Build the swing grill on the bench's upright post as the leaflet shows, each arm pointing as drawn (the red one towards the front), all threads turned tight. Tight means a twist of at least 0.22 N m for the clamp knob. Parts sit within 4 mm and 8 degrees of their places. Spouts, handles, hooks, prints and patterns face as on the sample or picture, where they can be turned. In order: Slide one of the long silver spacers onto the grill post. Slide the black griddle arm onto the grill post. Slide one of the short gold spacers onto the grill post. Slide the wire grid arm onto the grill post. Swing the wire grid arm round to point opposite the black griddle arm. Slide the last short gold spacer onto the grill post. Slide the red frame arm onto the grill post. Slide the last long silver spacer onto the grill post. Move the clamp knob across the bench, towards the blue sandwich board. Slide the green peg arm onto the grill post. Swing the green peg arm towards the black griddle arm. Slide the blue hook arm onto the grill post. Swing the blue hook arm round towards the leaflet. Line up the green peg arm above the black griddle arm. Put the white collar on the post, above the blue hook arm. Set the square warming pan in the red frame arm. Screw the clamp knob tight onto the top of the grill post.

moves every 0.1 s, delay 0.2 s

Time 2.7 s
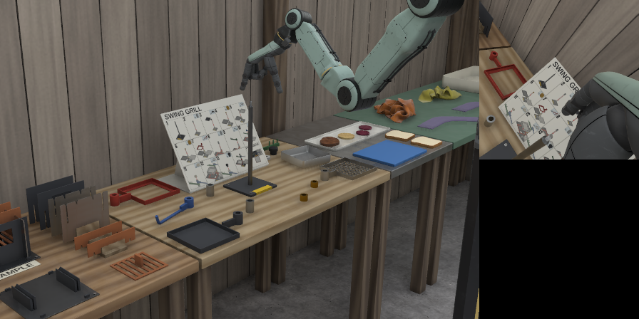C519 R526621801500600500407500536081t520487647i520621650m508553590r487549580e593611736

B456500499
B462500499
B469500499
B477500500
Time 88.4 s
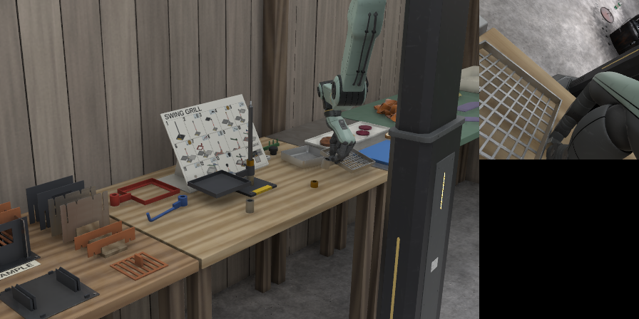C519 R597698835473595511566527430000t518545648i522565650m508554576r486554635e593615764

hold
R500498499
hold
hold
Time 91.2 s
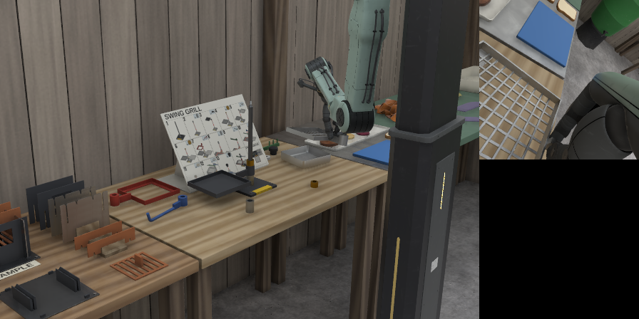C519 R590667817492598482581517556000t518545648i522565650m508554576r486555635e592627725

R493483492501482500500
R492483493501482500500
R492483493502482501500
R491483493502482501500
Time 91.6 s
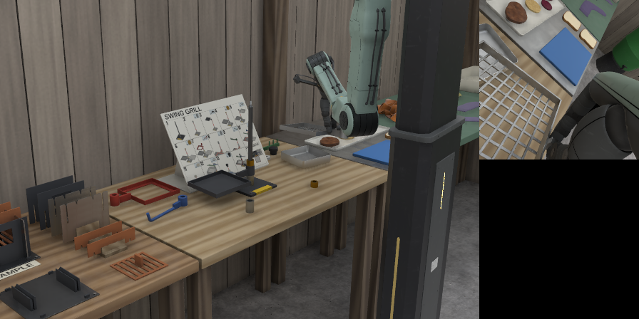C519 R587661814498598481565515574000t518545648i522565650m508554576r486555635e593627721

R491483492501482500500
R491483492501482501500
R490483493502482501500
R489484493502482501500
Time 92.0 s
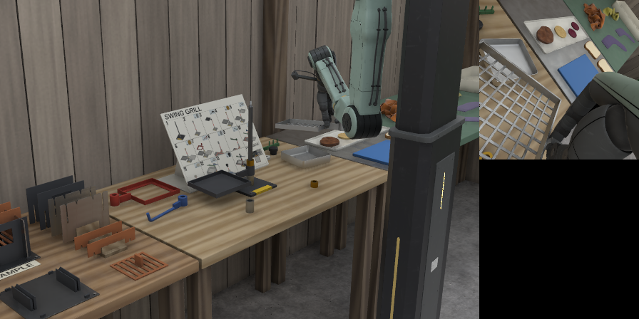C519 R584655810504598483542514590000t518545648i522565650m508554576r486555635e595627716

R488484493501482501500
R488484493501482501500
R487484493501481502500
R487484493501481502500
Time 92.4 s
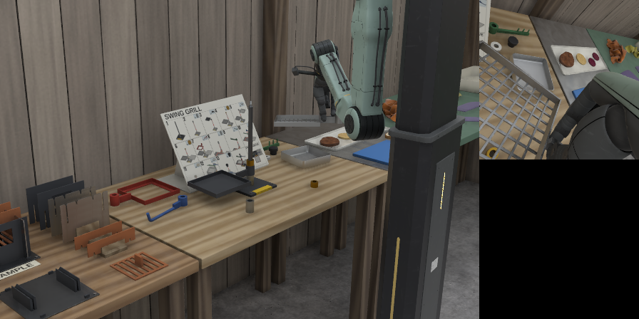C519 R578647807510599488511511599000t518545648i522565650m508554576r486555635e596627711

R486484493501482502500
R485485493500482502500
R484486493500482501500
R484486494501482502500
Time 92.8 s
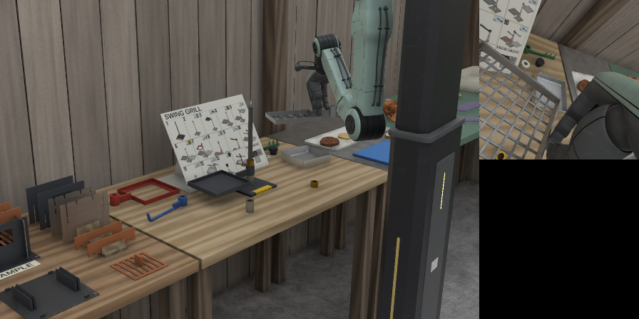C519 R573642805512599492486510598000t518545648i522564650m508554576r486555635e596627711

R483486494500482502500
R483486493500482502500
R482487493500482502500
R481488494500482502500
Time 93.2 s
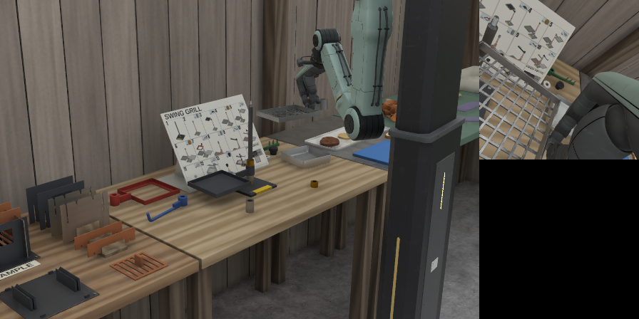C519 R564636802513599497455508589000t518545648i522564650m508554576r486555635e596627713

R479487494500482502500
R478488494500481502500
R478489494499481502500
R478490494499482502500
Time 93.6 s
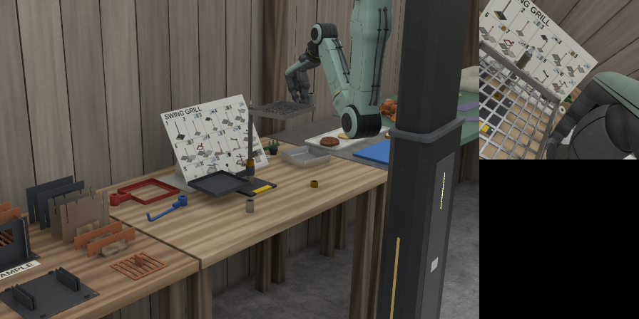C519 R556632800513599502435507575000t518545648i522564650m508554576r486555635e595627716

R476490494499482502500
R475491494499482502500
R474492495499482503500
R473493494499482502500
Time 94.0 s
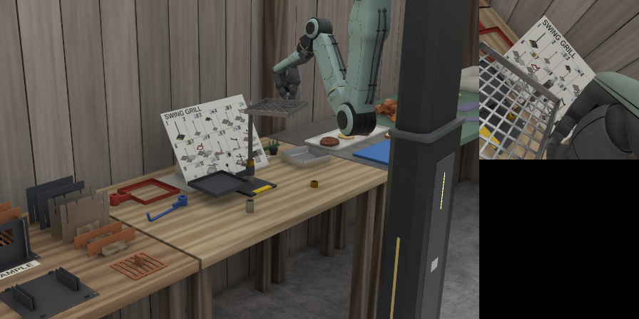C519 R545628798510599506416506553000t518545648i522564650m508554576r486555635e592627723

R473493494499482502500
R472494494498481502500
R471494495498482502500
R470495495498483502500
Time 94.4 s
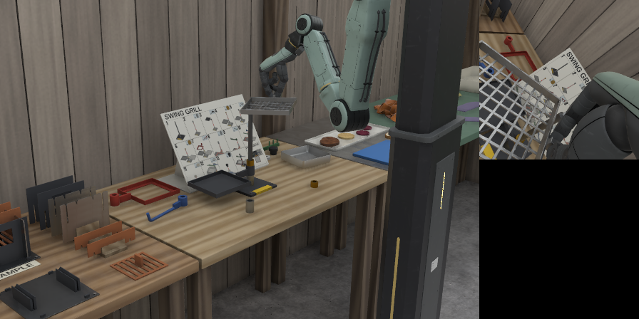C519 R533626796506599508404504527000t518545648i522564650m508554576r486555635e588626730

R472496495498484502500
R476497496499486501500
R483497497499490501500
R490497498498494501500
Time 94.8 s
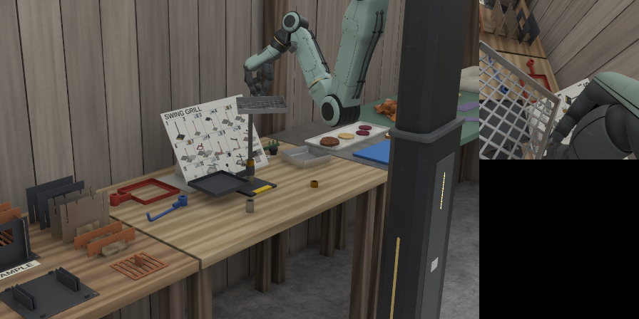C519 R520625794503600508400502501000t518545648i522564650m508554576r486555635e582624738

R496497499
hold
hold
hold
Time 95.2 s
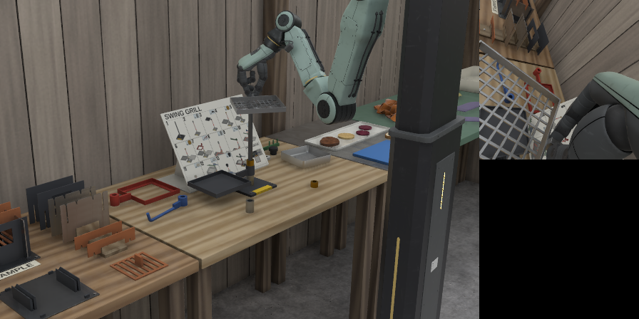C519 R516624793501600508400502493000t518545648i522564650m508554576r486555635e579623741

hold
hold
R500498499498500500500
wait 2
R501499500
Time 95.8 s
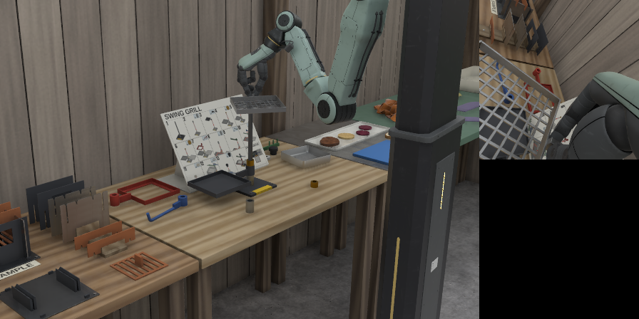C519 R516624793501600507400502494000t518545648i522564650m508554576r486555635e579623741

R501501500499501500500
R500505499499502500500
R500509499499502500500
R500512499
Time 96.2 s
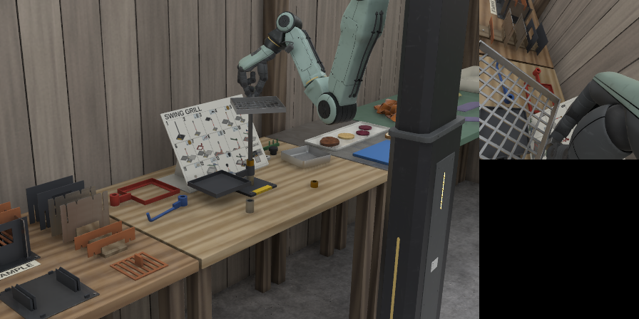C519 R516626793501600507400501495000t518545648i522564650m508554576r486555635e580623740

R500513500498501500500
R501512500
R501511500
R501511499
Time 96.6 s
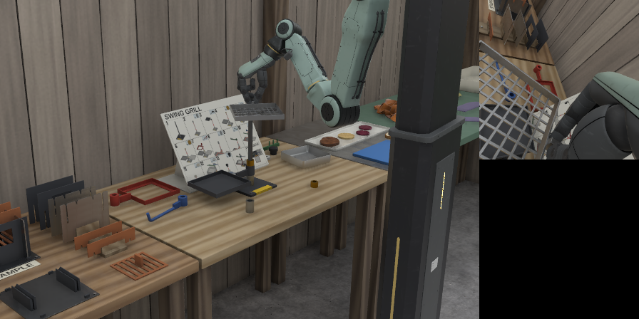C519 R516632793501600506400501496000t518545648i522564650m508554576r486555635e582624737

R501512499499499500500
R502516499499497500500
R502521500498495500500
R504526500498492500500
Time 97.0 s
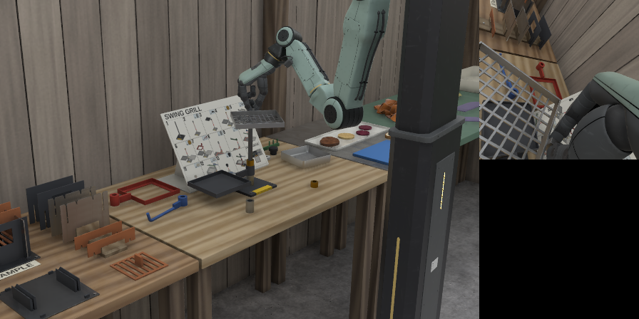C519 R516639793501600506400501494000t518545648i522564650m508554576r486555635e584625733

R505531500498490500500
R505533500498490499500
R505534501499489499500
R506534501499489500500
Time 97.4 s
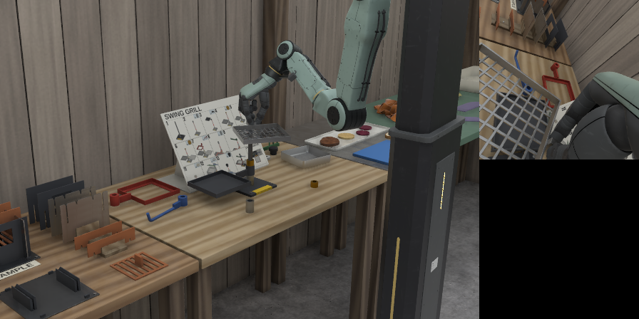C519 R518652793500600505402501483000t518544648i522564650m508554576r486555635e586625732

R506534501499489500500
R505533501499489500500
R504532501499489500500
R504529501499491499500
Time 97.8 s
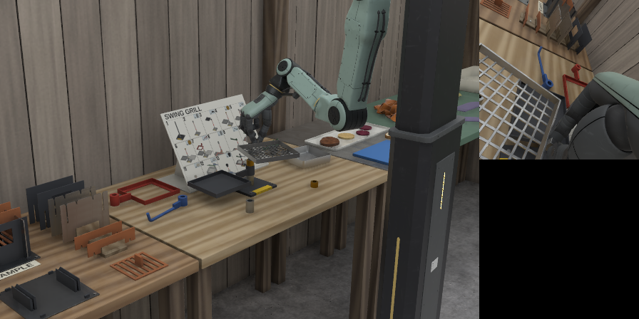C519 R521670794499600504407501464000t517544648i522564650m508554576r486554635e586625732

R504525501500493499500
R502517500500496500500
R501510499500498500500
R501505499500499500500
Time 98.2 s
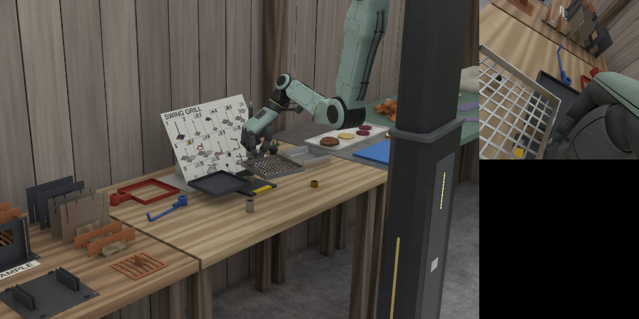C519 R522681795499600505411501455000t517544648i522564650m508554576r486554635e586625734

R501502499
Rr499501504
R501500499499500499500r499500503
hold
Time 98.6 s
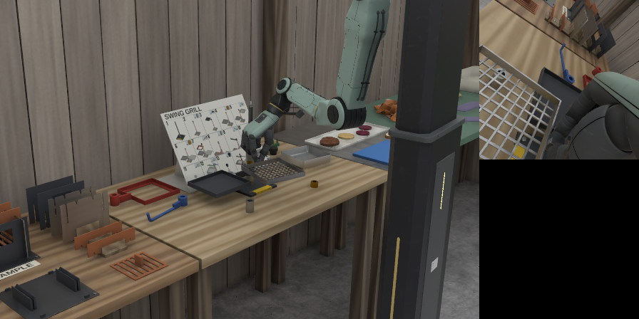C519 R522683795498600506411501454000t517544648i522564650m508554576r486554634e586625733

Rr499502504
R501502500499500499500t505528488i506472486r499501502
Rt502510497i502490496r500501501
R500501500t500499500i500501500r500501500
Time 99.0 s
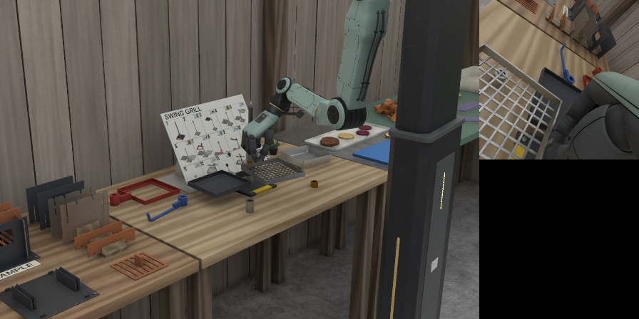C519 R522683795498600507412501453000t517544648i522564650m508554576r485552635e586625733

R500500501
R500499501i500501500
R500497502t501500500i500501500
R499495502t501498500i499505500m500498503r502491482
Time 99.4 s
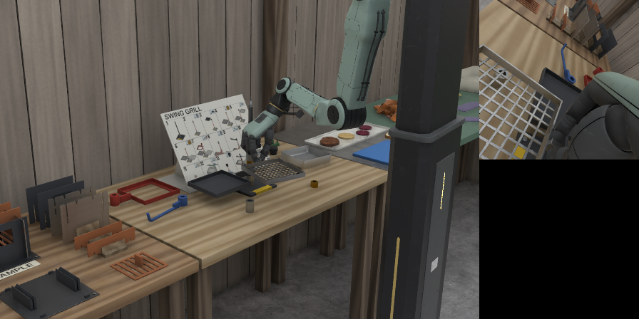C519 R522683795498600506412501453000t517541648i522566650m508554576r485553634e586625733

R499490501t503494500i499509500m500499505r502490464
R498484498500501500500t503491500i498513500m500499509r501497451
R495482489499503500500t502494500i499508500m500500508r500501468
R491482480499504500500t500498500r500503485
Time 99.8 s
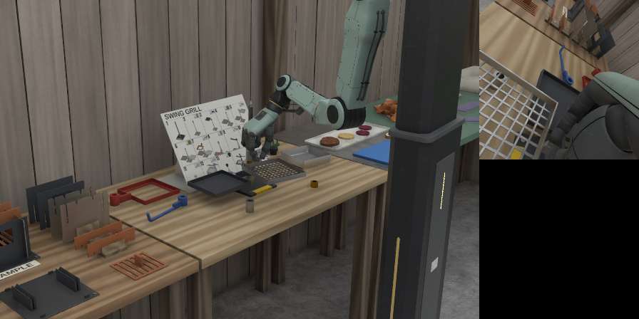C519 R522679795498600506411501454008t519536648i521574650m508553581r487544597e586625733

R486486470499505500500t500501500m500500503r500501495
R480493463498507500500m500500503r500502497
R475503461497507499500
R473511463497507500500m500500502r500501499
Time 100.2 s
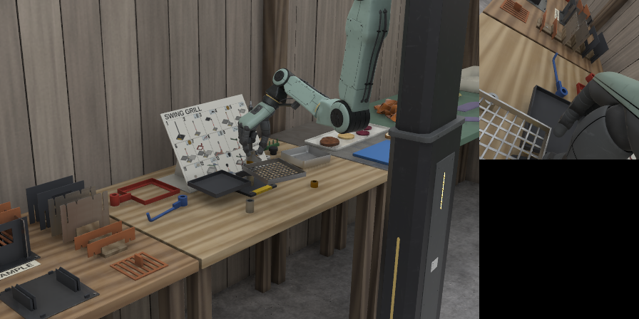C519 R515673782499600504408501461012t520534648i521578650m508552587r487547581e589626725

R476519469498506501500
R483524476498505500500
R492522486499504500500
R500518494499503501500
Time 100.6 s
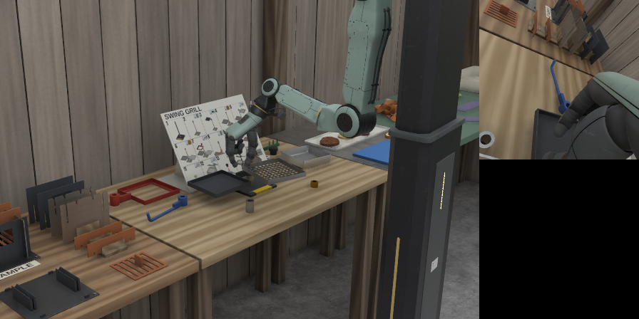C519 R505681768501600501405501470012t520534648i521578650m508552589r487548580e591627719

R507511499
R513505501
R518502501
R522502500
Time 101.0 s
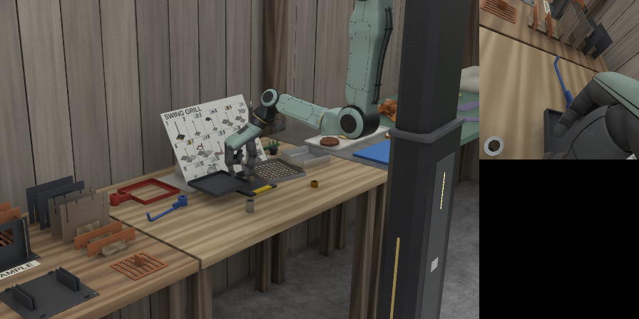C519 R507686767500600500404500473011t520535648i521578650m508552589r487548580e593627717

R524501501
R526500502
R525500504t500500501
R525500506
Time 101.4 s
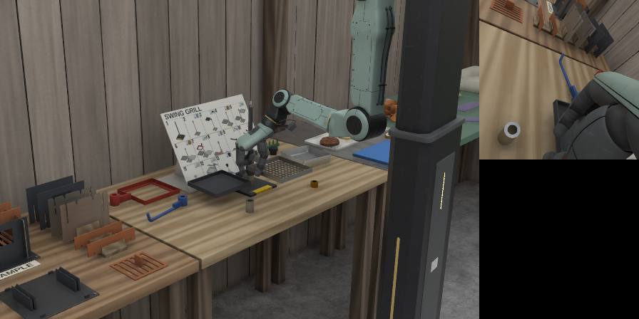C519 R518686767500600500404500473011t520535648i521578650m508552589r487548580e598627712

R525500508
R524500509
R523500512t499499500
R522500514
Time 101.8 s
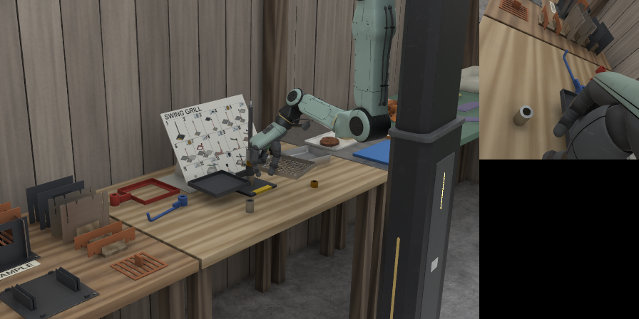C519 R528686769500600500404500473011t520535649i521578650m508552589r487548580e599627709

R521500515
R520500517t500499500
R518500518
R517500519
